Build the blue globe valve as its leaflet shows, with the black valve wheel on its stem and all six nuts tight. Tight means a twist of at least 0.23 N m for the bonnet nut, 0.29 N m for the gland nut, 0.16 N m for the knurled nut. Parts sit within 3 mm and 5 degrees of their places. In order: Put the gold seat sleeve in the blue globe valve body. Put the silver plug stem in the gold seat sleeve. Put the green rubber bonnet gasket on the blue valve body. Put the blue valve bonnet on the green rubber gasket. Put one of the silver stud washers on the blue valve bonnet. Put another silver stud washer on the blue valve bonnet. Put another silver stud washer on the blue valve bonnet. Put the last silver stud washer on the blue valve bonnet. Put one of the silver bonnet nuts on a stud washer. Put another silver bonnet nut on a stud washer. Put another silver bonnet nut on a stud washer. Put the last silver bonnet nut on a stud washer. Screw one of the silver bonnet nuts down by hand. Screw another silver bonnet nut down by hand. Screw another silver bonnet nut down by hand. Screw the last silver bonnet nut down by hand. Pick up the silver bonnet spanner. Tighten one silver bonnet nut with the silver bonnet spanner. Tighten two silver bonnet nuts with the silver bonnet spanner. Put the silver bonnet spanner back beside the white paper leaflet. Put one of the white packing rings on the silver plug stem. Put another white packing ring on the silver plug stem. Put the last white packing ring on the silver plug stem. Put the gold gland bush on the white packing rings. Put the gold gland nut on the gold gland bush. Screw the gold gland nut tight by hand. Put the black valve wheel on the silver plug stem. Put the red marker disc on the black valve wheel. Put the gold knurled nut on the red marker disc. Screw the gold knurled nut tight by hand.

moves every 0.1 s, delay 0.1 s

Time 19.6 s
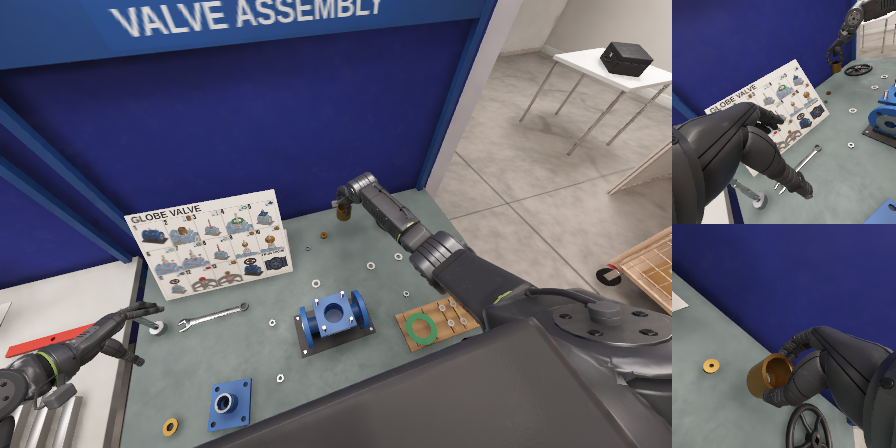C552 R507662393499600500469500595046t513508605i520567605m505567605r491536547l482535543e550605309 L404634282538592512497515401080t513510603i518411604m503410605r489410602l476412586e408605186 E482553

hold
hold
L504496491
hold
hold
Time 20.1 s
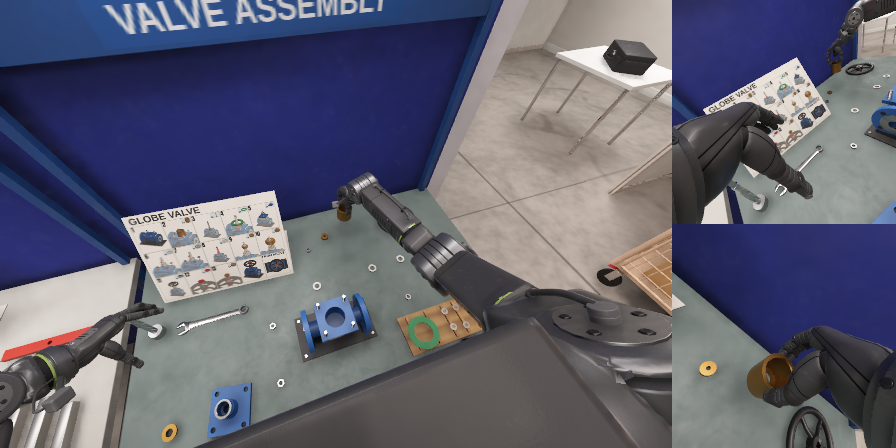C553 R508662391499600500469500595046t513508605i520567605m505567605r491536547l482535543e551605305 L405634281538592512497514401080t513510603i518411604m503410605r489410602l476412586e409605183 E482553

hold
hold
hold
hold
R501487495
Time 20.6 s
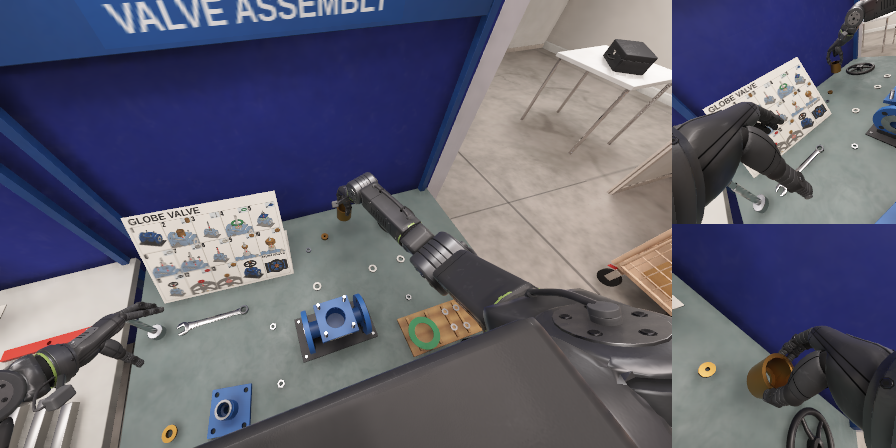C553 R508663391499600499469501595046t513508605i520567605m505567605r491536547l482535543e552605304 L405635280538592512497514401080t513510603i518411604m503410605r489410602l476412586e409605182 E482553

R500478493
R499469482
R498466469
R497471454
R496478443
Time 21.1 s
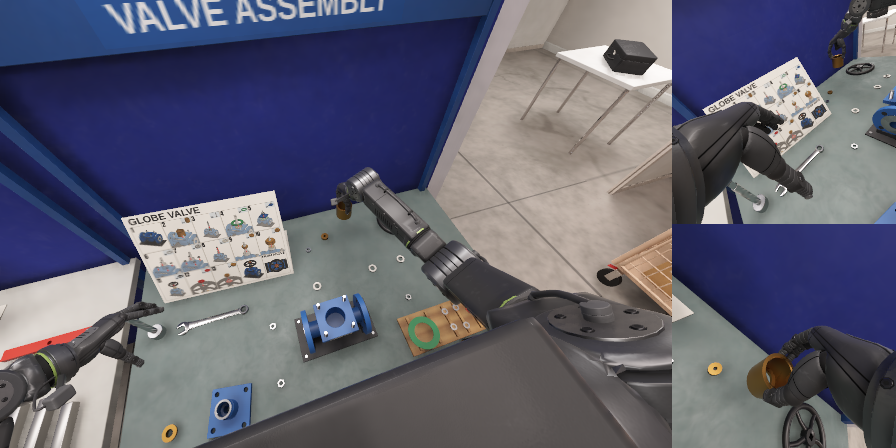C553 R507653384499600500469500595046t513508605i520567605m505567605r491536547l482535543e557607301 L405635281538592512497514401080t513510603i518411604m503410605r489410602l476412586e409605182 E482553

R496486437
R496491436
R495494436
R495495436
R495496436
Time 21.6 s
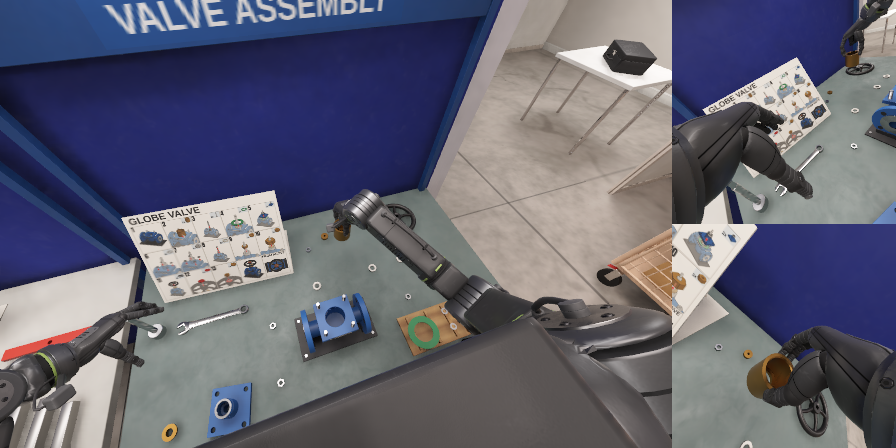C553 R505648358499600500469499595046t513508605i520567605m505567605r491536547l482535543e568615287 L405635281538592512497514401080t513510603i518411604m503410605r489410602l476412586e409605183 E482553

R495496437
R496496446500501500500
R497497456e507505479
R496496464500500500500e499507477
R495496465e465521440
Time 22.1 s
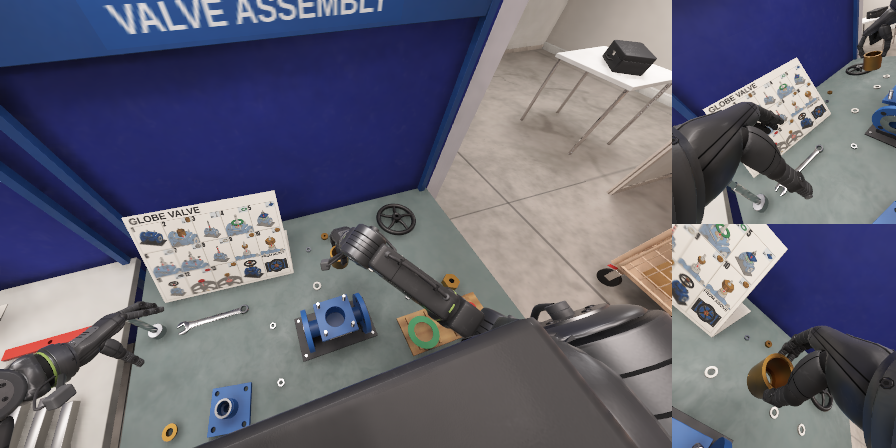C553 R503647335499600501470499595046t513508605i520567605m505567605r491536547l482535543e573620273 L405635281538592512497514401080t513510603i518411604m503410605r489410602l476412586e409605183 E482553

R497497457e449523415
R499499446499501499500e459514412
R499502439
R498505440
R498514450
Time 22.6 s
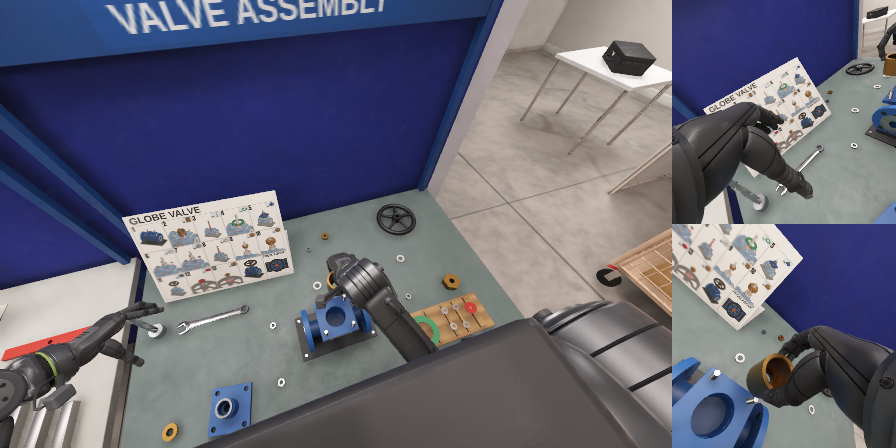C553 R501646314499600500470499595046t513508605i520567605m505567605r491536547l482535543e561626244 L405635281538592512497514401080t513510603i518411604m503410605r489410602l476412586e409605183 E482553

R499521462
R499525476
R499523486
R500516494
R501508497t499516498
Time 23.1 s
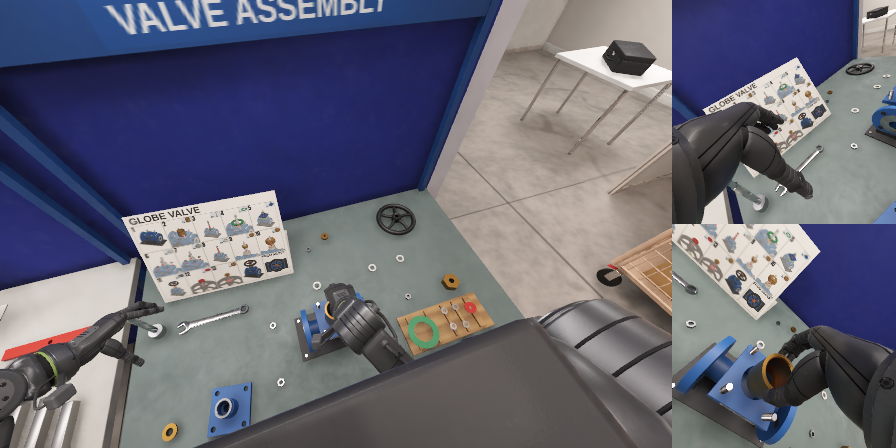C553 R500656301500600500470500595046t513508605i520567605m505567605r491536547l482535543e564622230 L405635281538592512497514401080t513510603i518411604m503410605r489410602l476412586e409605183 E482553

R501503499
hold
hold
hold
Rt502516499
hold
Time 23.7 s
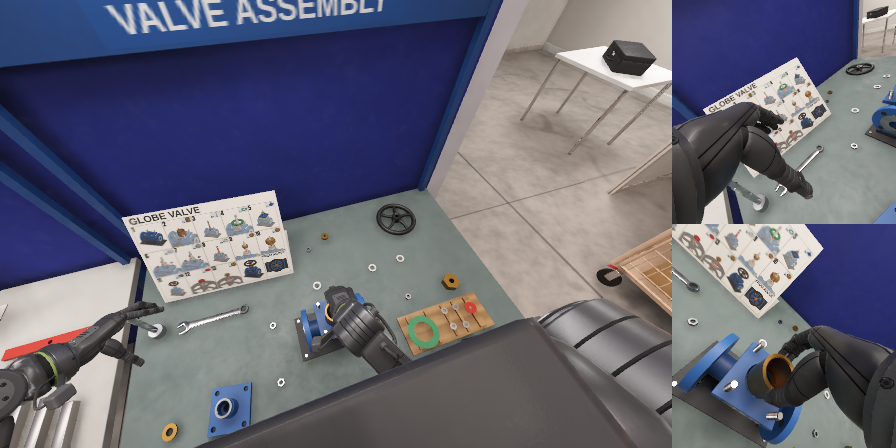C553 R500658301500600500470500595046t512508605i520567605m505567605r491536547l482535543e564622229 L405635281538592512497514401080t513510603i518411604m503410605r489410602l476412586e409605183 E482553

hold
hold
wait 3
R502499501
R502500501
R501501502
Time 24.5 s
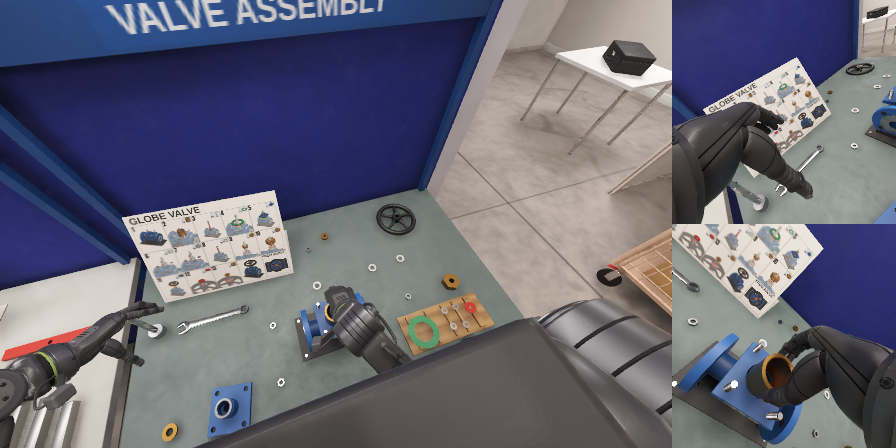C553 R500658301500600500470500595046t513508605i520567605m505567605r491536547l482535543e564622229 L405635281538592512497514401080t513510603i518411604m503410605r489410602l476412586e409605183 E482553

R501502502499500500500
R501503502
R501504501
R501505500
R501505499e506500505
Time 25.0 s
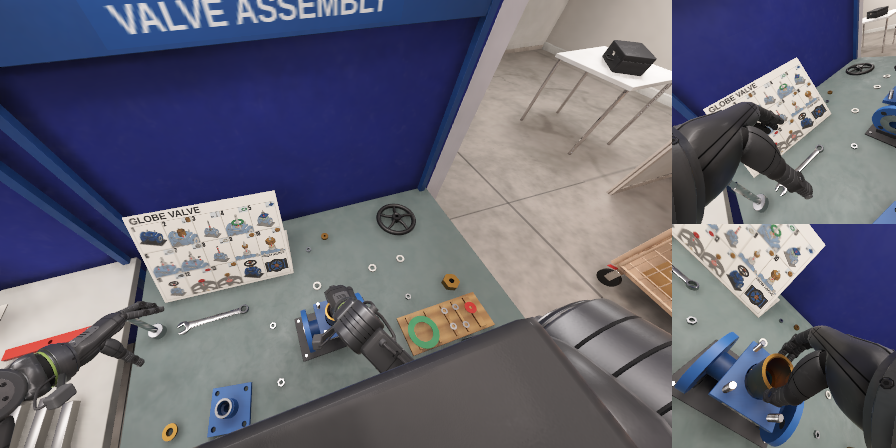C553 R500659302500600499470501595046t513508605i520567605m505567605r491536547l482535543e564622230 L405635281538592512497514401080t513510603i518411604m503410605r489410602l476412586e409605183 E482553

R501505499e509500508
R501505500e510501510
R502506500e507501508
R501506500e505500505
R501505500e502500502
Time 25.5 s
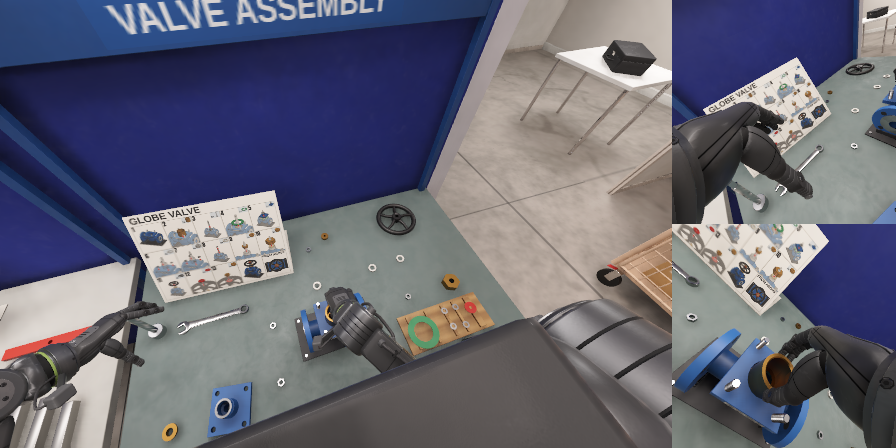C553 R500662302500600499470501595046t513508605i520567605m505567605r491536547l482535543e567623233 L405635281538592512497514401080t513510603i518411604m503410605r489410602l476412586e409605183 E482553

R501505499
R501505499
R501505500
R501505500
R501505500
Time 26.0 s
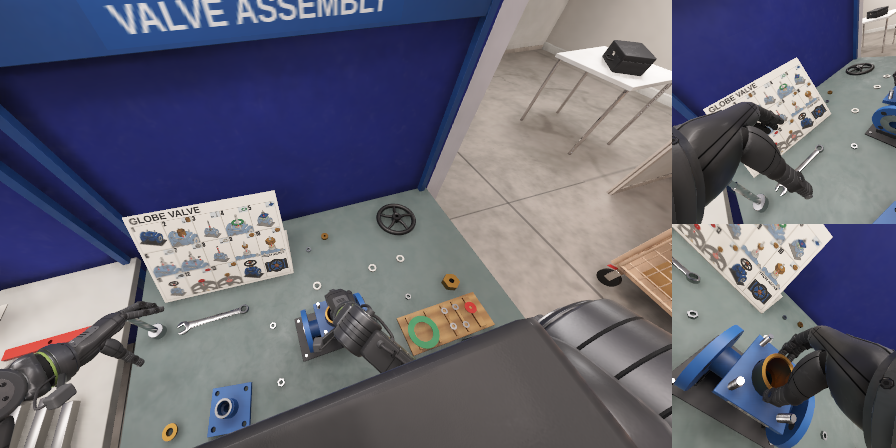C553 R500665302500600499470501595046t513508605i520567605m505567605r491536547l482535543e567623233 L405635281538592512497514401080t513510603i518411604m503410605r489410602l476412586e409605183 E482553

R501505499
R501505499
R501505500t500508500i499496500m500496500
R501503500t501500500i500499500m500499500
R501501500t500499500i500501500m500501500
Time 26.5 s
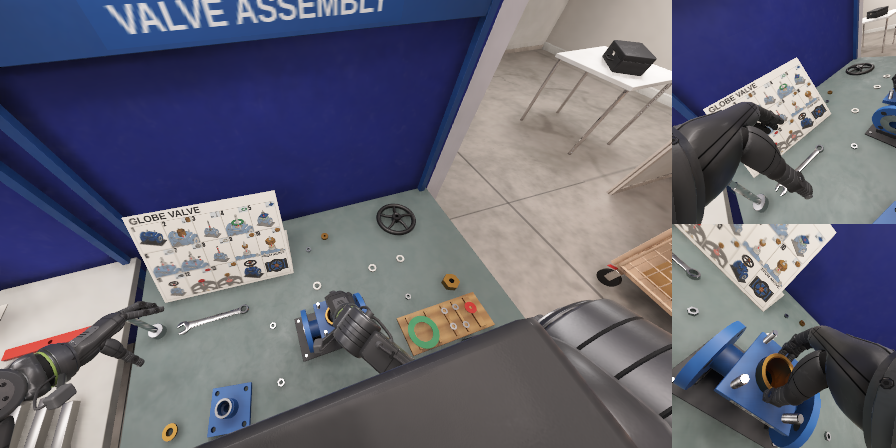C553 R500668302500600499470501595047t513508605i520567605m505568605r491536547l482535543e567623233 L405635281538592512497514401080t513510603i518411604m503410605r489410602l476412586e409605183 E482553

Rt500499500i500502500m500502500
Rt500495500i500508500m500508500r500499502l500499501
Rr500498505l500498504
Rr500500504l500499503
Rr500500503l501499505
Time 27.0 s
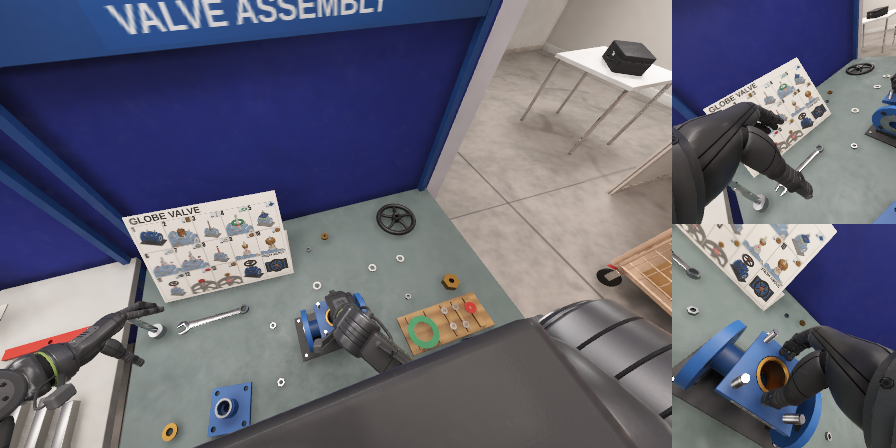C553 R500668302500600499470501595057t513504605i520574606m505574605r491534549l482534544e567623233 L405635281538592512497514401080t513510603i518411604m503410605r489410602l476412586e409605184 E482553

Rm500501500
Rr500500502l501500503
hold
Rr500500502l500500501
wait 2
Rr500500501
Li501500500r500507501l500501501
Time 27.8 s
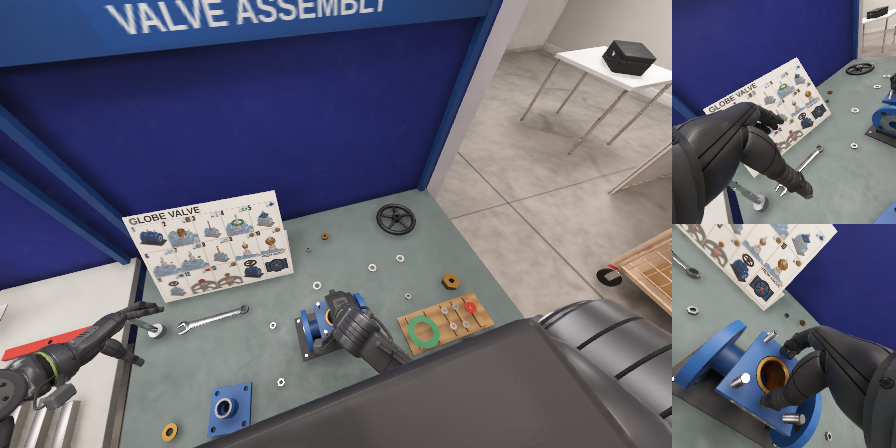C553 R500669302500600499470501595060t513502605i520575606m505576605r491534554l482533550e567623233 L405635281538592512497514401080t513510603i518411604m503410605r489410602l476412586e409605183 E482553

Rr500499501 Lm501500500r500532497l501517506
Li502500500m502500500r501553476l505544499
Lr502545460l506552476
Lr501521460l504533460
Lr501503477l501509469
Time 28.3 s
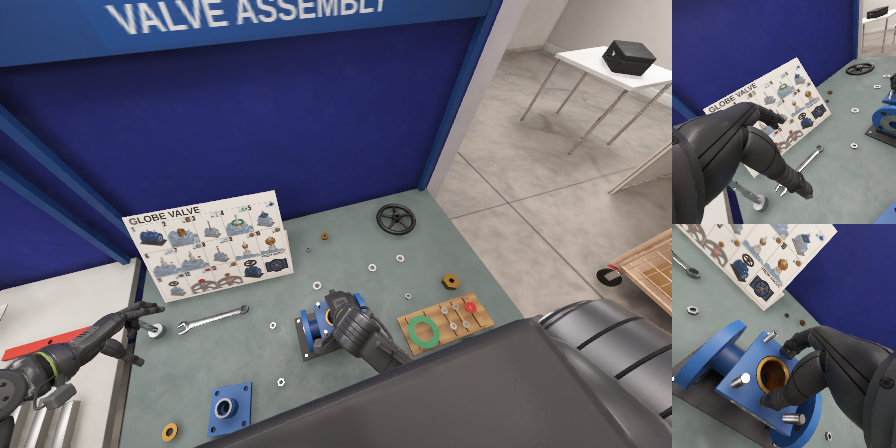C553 R500668302500600499470501595060t513502605i520575606m505576605r491533556l482533550e567623233 L405635281538592512497514401080t513510603i520411604m505410605r491466571l482465574e409605183 E482553

Ll500500487
Ll500500496
R501492500500500501500 L494501503500502502500t500495501i500508501m500506500r500500499l500500497
R501479500 L481503509499505506500t500489501i500514501m500511500
R498467508 L465506517498508511500t500489501i500513500m500512500
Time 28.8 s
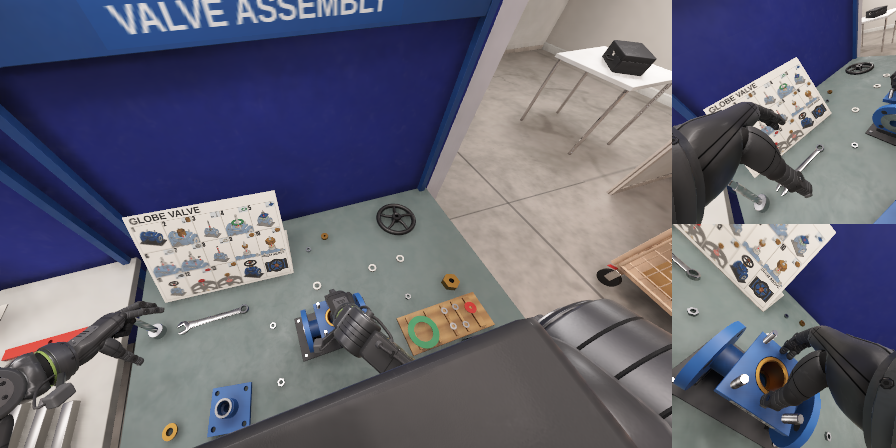C553 R500667302499600499470501595060t513502605i520575605m505576605r491533556l482533550e567623233 L403635282537592511495514401079t513507604i520417605m505414605r492466556l482467550e408605184 E482553

R493461523 L452508523498511515500t500488500i500511500m500512500
R495464537 L444510526498513517500t500488500i500512500m500512500
R504471547 L441511528498513518500t500488500i500512500m500512500
R522480544499499502500 L443512527498513518500t500488500i500505500m500511500
R542488535499497504500 L449513524498512517500t500496500i500504500m500505500
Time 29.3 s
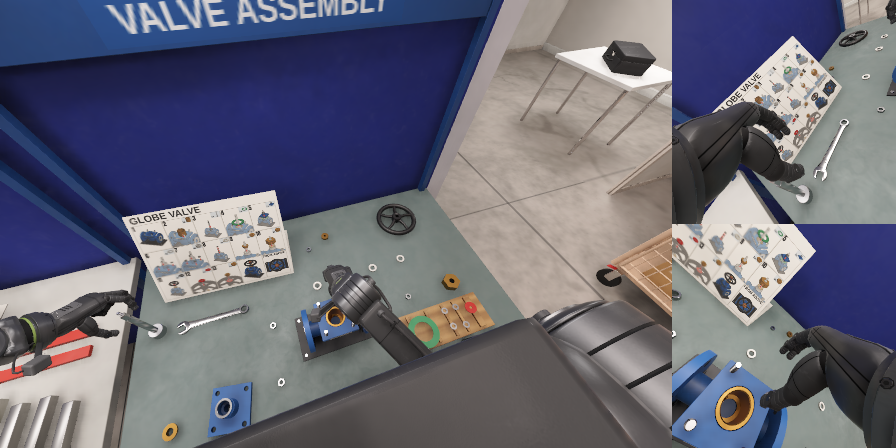C553 R500653314499600499470501595060t513502605i520575605m505576605r491533556l482533550e563625242 L381640292517598503475508403040t513488605i520437605m505434605r492466556l482467550e395601198 E482553

R557493524499493508500 L459514518498510514500t500497500m500504500
R565497515499488513500e577470506 L472515512499507511500t500501500i500501500m500501500
R567498511499484517500e587457505 L483514507500505508500t500491499i500504500m500505499r500500499l501500499
R567498510498482520500e587444508 L492510503t500498500i500501500m500501500l501500500
R564498510498483520500 L496505501t500494499i500503499m500503499
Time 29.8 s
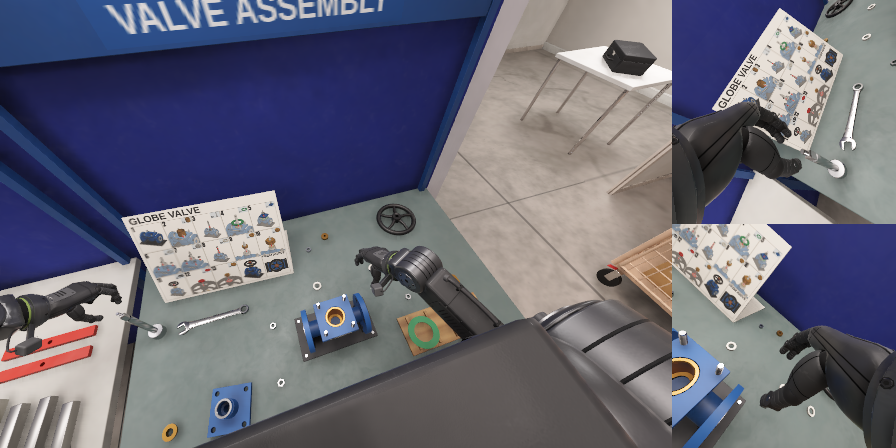C553 R523651323483598495455497589060t513502605i520575605m505576605r491533556l482533550e587617248 L365647299501600500462500408028t513481604i520440605m505441605r492466555l482467550e389599213 E482553

R559498510498485518500 Lt500502500i500499500m500498500
R551498510499489514500 L500501500
R542498509499493510500
R528499506499497506500 Li500499500
R515500502
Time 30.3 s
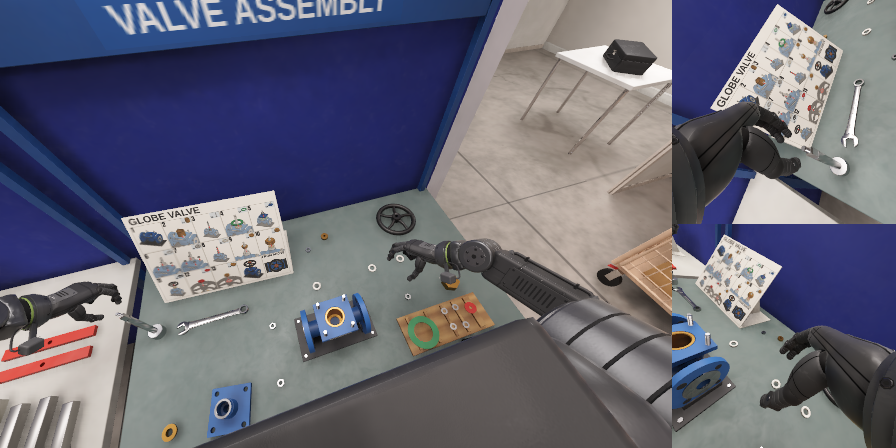C553 R545650327464592488440487579060t513502605i520575605m505576605r491533556l482533550e613592254 L364648299500600500461500408029t513482604i520440605m505439605r492466555l482467550e389599214 E482553

hold
hold
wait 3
R500499498 L501499499
L501498498
hold
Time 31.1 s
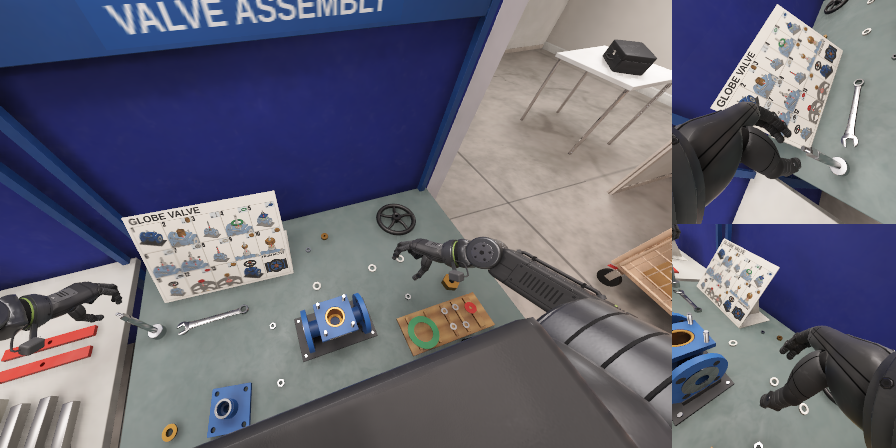C553 R548650328462592487440486579060t513502605i520575605m505576605r491533556l482533550e614591254 L364648299500600500462500408030t513482604i520439605m505439605r492466555l482467550e389599214 E482553

hold
R500500499
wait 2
L504507498
L507516497500499500500
L508523497
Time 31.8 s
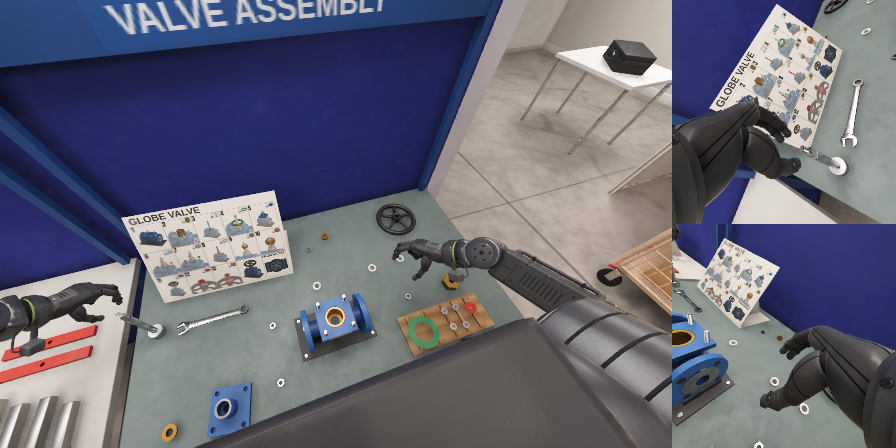C553 R548650327462592487440486579060t513502605i520575605m505576605r491533556l482533550e614591254 L365649299500600500462500408030t513482604i520439605m505439605r492466555l482467550e389599214 E482553

L507525497
L504526497499500500500
L502525498
L500521499
L501516499
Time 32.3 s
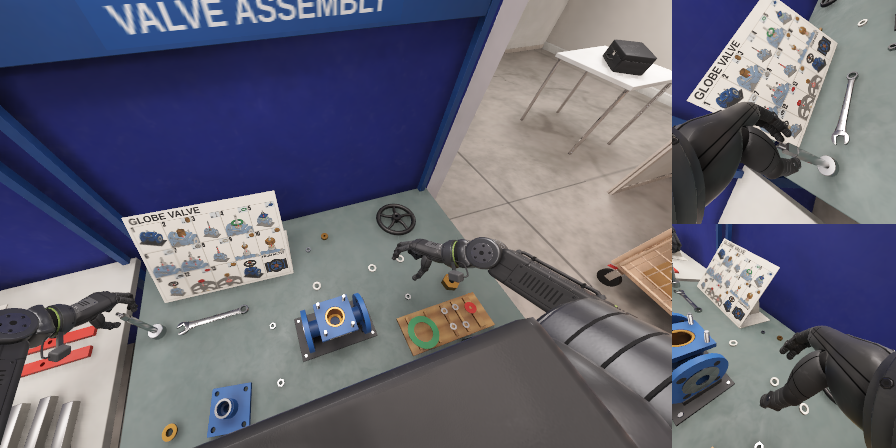C553 R548650327462592487440486579060t513502605i520575605m505576605r491533556l482533550e614591254 L367660298500600499462500407030t513482604i520439605m505439605r492466555l482467550e393603215 E482553

L501509499
hold
hold
hold
Lt500495500i500505500m500504500
hold
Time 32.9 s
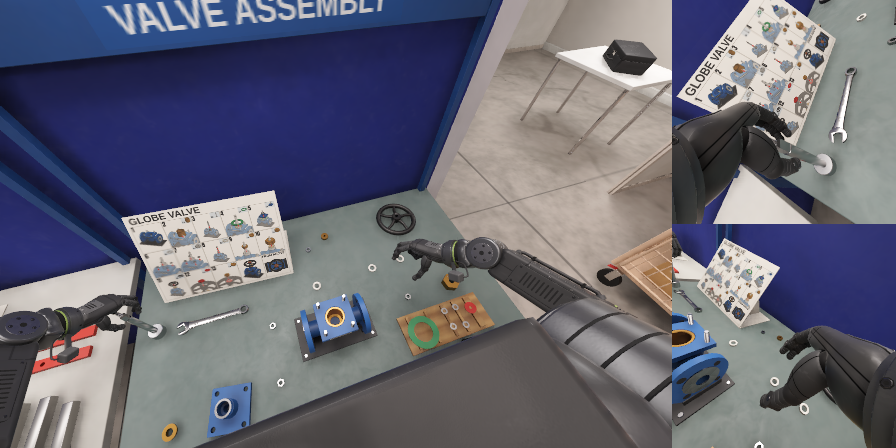C553 R548650327462592487440486579060t513502605i520575605m505576605r491533556l482533550e614591254 L367663298500600499462499407030t513482604i520440605m505439605r492466555l482467550e394604216 E482553

Li500505500m500504500
Lt500496500i500505500m500504500
Li500505500m500504500
Lt500497500i500505500m500504500
Lt500496500i500505500m500504500
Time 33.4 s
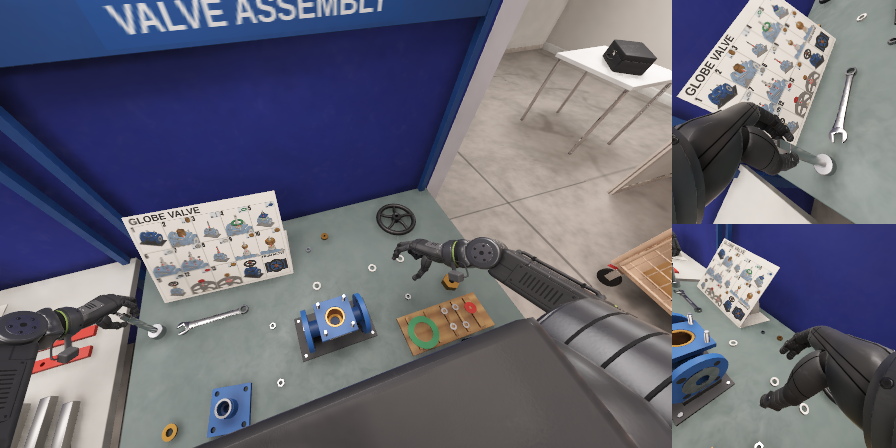C553 R548650327462592487440486579060t513502605i520575605m505576605r491533556l482533550e614591254 L367663298500600499462499407016t513476604i520448605m505446605r492466555l482467550e394604216 E482553

Lt500501500i500505500m500504500
Li500506500m500504500
Li500501500m500504501
Lm500505500
Lt500499500i500500499m500501500
Lt501490498i499507498m500503498
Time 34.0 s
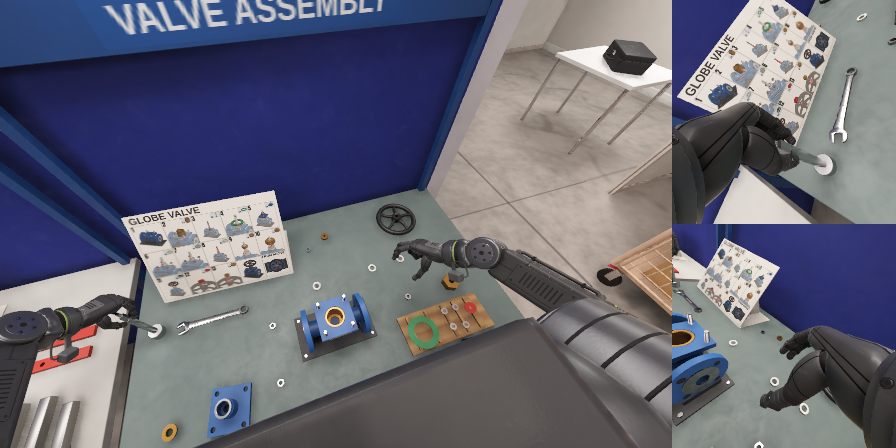C553 R547650327462592487440486579060t513502605i520575605m505576605r491533556l482533550e614591254 L367663298500600499462499407012t513477605i520453606m505453606r492466555l482467550e394604216 E482553

Lt501483495i498510497m500506496r500500497l500500498
Lt501486496
Lt501485495m499507496
L500494499r500500498l501500498
L500484499r500500498
